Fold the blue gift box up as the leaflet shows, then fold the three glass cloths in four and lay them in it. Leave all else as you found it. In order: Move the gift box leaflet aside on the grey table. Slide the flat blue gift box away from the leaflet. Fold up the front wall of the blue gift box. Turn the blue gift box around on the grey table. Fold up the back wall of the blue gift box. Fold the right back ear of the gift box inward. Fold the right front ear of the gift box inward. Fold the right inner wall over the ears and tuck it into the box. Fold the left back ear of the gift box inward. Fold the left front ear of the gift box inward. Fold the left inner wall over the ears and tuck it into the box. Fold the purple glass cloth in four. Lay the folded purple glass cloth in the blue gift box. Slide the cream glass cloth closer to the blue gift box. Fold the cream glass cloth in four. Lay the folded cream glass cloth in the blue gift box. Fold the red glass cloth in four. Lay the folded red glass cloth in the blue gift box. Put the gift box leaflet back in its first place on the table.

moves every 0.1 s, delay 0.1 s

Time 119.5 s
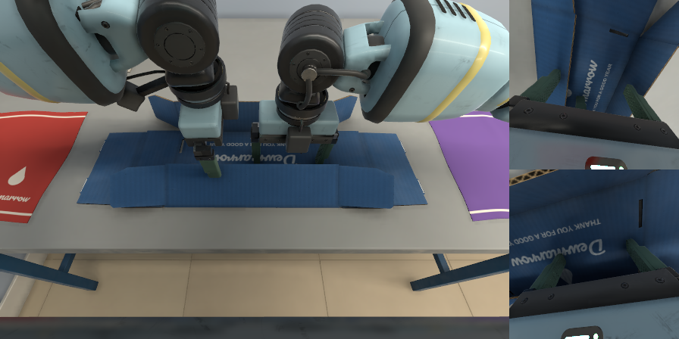C556 R513592315500600501600500499105e587540294 L480582318500599516500484599109e404531295 E500556

L500494494
L500491490
L500490486
L500491484e498491498
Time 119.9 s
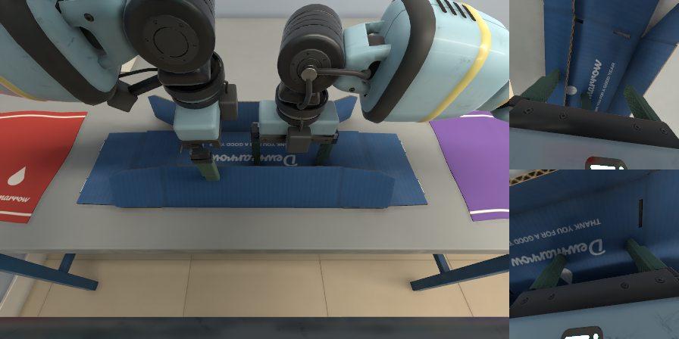C556 R513592314500600500600500499105e587540294 L480578314500599517500483599109e404529294 E500556

L500493483e498492498
L500495482e498493498
L500496482
L500496482
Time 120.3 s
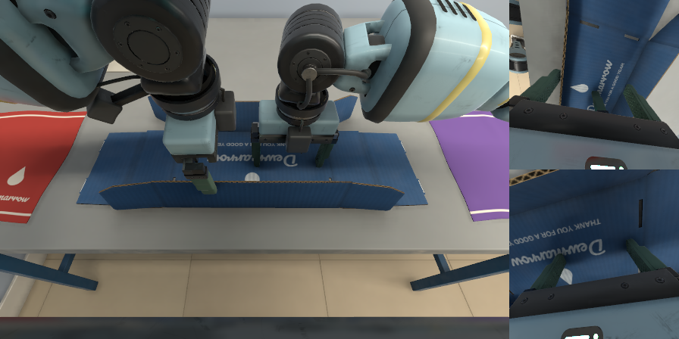C556 R513592314500600500600500499105e587540294 L480575306500598518499482598109e403526293 E500556

L499490482
L497485483
L492482489
L488483495499500500489
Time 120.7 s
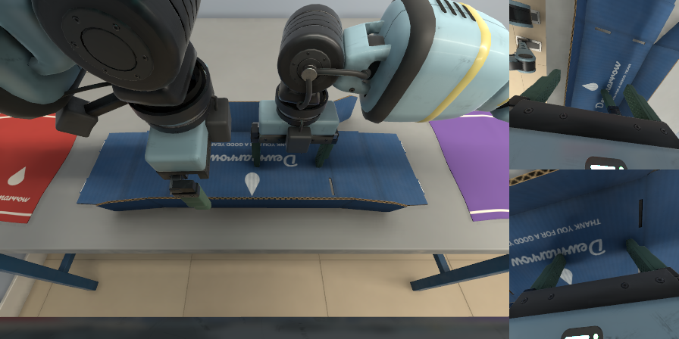C556 R513592314500600500600500499105e587540294 L479570299500598518499482598109e402523292 E500556

L486489495498500500500
L485497491498500500468
L480502487497500500500
L475503484495500501469
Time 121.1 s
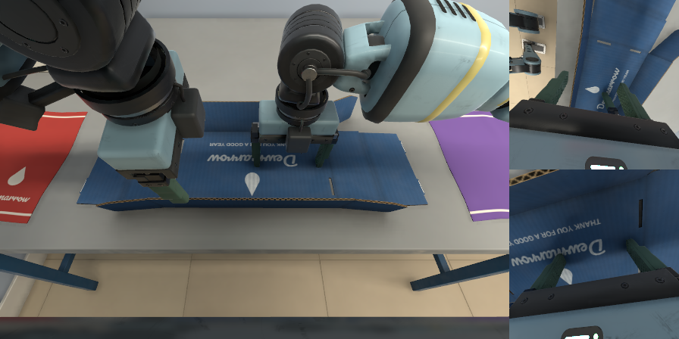C556 R513592314500600500600500499105e587540294 L472566295500599516499484599077e396521289 E500556

L473503483495500501500
L473502482495500500470e473502482
L473502482495500500500
L473502482495500500470
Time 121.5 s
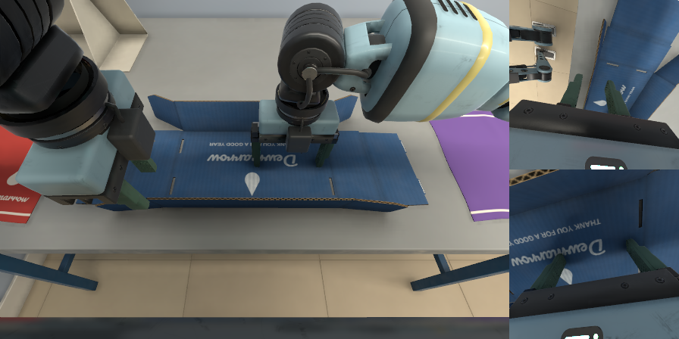C556 R513592314500600500600500499105e587540294 L460567287500600508499492600033e385522283 E500556

R500508498 L474502482495500500500
L475502483496500500482
L480502487497500501500
L486501491497500501500
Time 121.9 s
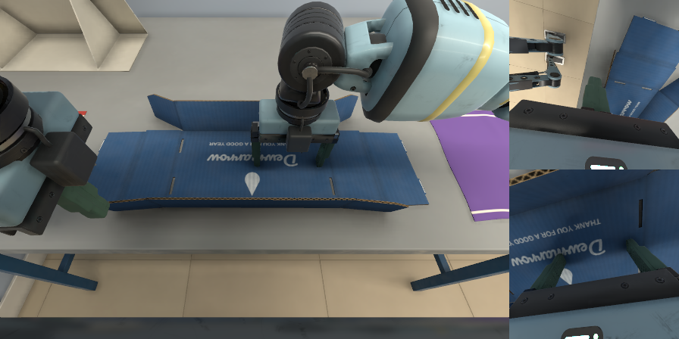C556 R513592314500600500600500499105e587540294 L449567279501600502499498600000e374525274 E500556

R500509498 L493501496
hold
L500500500
hold
L500501501
L500506502
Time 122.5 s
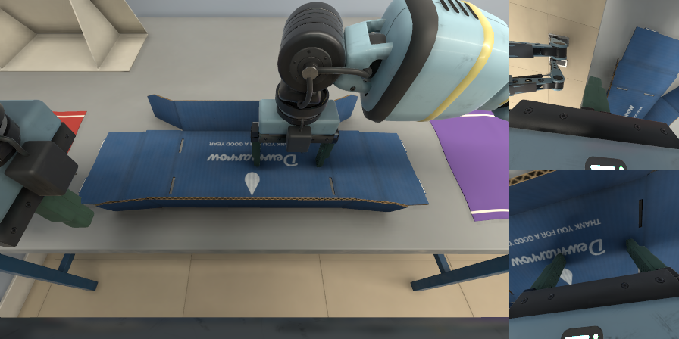C556 R513592314500600501600500499105e587540294 L446567277500600500499500600000e370526270 E500556

L499512503500501500500
L498518504
L498523505e495509497
L499524506
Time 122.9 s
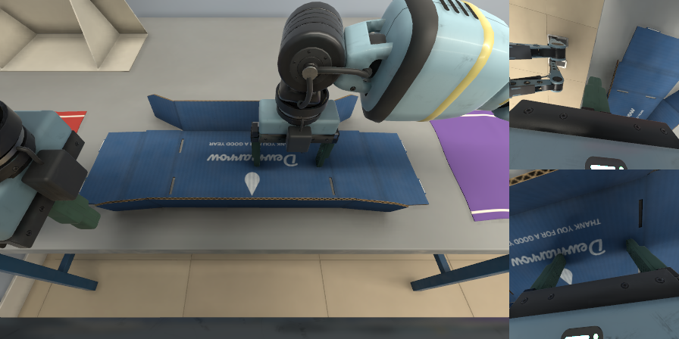C556 R513592314500600501600500499105e587540294 L446572278500600500500500600000e370529270 E500556

L499524507500501500500
L501523509
L503521512
L502516516
